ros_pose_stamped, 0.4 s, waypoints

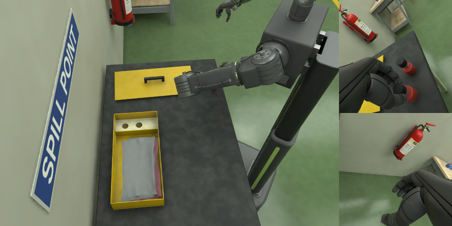R 438 -380 222, 0 0 -100, 99 -15 0, 45, tips 12 10 105, 18 68 105, 3 68 106, -10 68 102, -23 70 91. L 310 -49 65, -1 0 -100, -83 56 0, 16, tips 13 -22 105, 20 -52 105, 5 -51 105, -8 -35 50, -18 -34 46. Base. Camera 18 960 1152, 30 -52 -80, -87 -50 1
right_pose: {position: {x: 0.4380, y: -0.3804, z: 0.2224}, orientation: {x: -0.760, y: -0.650, z: 0.001, w: 0.001}}
right_gripper: {position: 0.0448}
right_thumb: {thumb_x: 0.0123, thumb_y: 0.0104, thumb_z: 0.1046}
right_index: {index_x: 0.0177, index_y: 0.0678, index_z: 0.1051}
right_middle: {middle_x: 0.0030, middle_y: 0.0679, middle_z: 0.1055}
right_ring: {ring_x: -0.0103, ring_y: 0.0685, ring_z: 0.1024}
right_little: {little_x: -0.0229, little_y: 0.0701, little_z: 0.0914}
left_pose: {position: {x: 0.3098, y: -0.0491, z: 0.0654}, orientation: {x: 0.471, y: -0.882, z: -0.001, w: 0.003}}
left_gripper: {position: 0.0163}
left_thumb: {thumb_x: 0.0133, thumb_y: -0.0225, thumb_z: 0.1048}
left_index: {index_x: 0.0197, index_y: -0.0518, index_z: 0.1051}
left_middle: {middle_x: 0.0053, middle_y: -0.0509, middle_z: 0.1053}
left_ring: {ring_x: -0.0082, ring_y: -0.0348, ring_z: 0.0504}
left_little: {little_x: -0.0181, little_y: -0.0341, little_z: 0.0456}
base: {forward: 0.0000, left: 0.0000, turn_left: 0.000}

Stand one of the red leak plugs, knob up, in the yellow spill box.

right_pose: {position: {x: 0.4370, y: -0.3802, z: 0.2224}, orientation: {x: -0.760, y: -0.650, z: 0.001, w: 0.001}}
right_gripper: {position: 0.0444}
right_thumb: {thumb_x: 0.0124, thumb_y: 0.0105, thumb_z: 0.1047}
right_index: {index_x: 0.0177, index_y: 0.0684, index_z: 0.1058}
right_ring: {ring_x: -0.0106, ring_y: 0.0680, ring_z: 0.1018}
right_little: {little_x: -0.0228, little_y: 0.0702, little_z: 0.0914}
left_pose: {position: {x: 0.3258, y: -0.0167, z: 0.1354}, orientation: {x: 0.471, y: -0.882, z: 0.001, w: 0.002}}
left_gripper: {position: 0.0017}
left_thumb: {thumb_x: 0.0138, thumb_y: -0.0292, thumb_z: 0.1035}
left_index: {index_x: 0.0192, index_y: -0.0491, index_z: 0.1043}
left_middle: {middle_x: 0.0052, middle_y: -0.0474, middle_z: 0.1040}
left_ring: {ring_x: -0.0082, ring_y: -0.0351, ring_z: 0.0500}
left_little: {little_x: -0.0181, little_y: -0.0342, little_z: 0.0444}
base: {forward: 0.0000, left: -0.0001, turn_left: 0.000}
